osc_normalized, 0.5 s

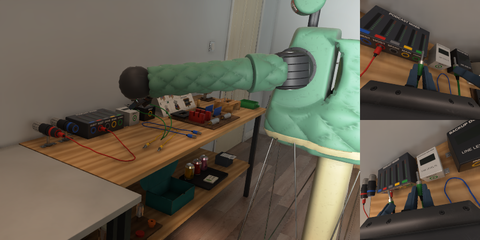R 892 -69 160, 65 24 -72, -5 -93 -36, 13. L 872 56 152, 74 -18 -65, -5 -97 22, 13. Camera -132 1513 607, 43 -86 -28, -88 -46 9

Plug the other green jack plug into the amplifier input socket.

[0.000, -0.082, -0.177, 0.020, -0.009, -0.026, 1.00, 0.038, -0.072, -0.194, -0.023, -0.025, -0.023, 0.99]
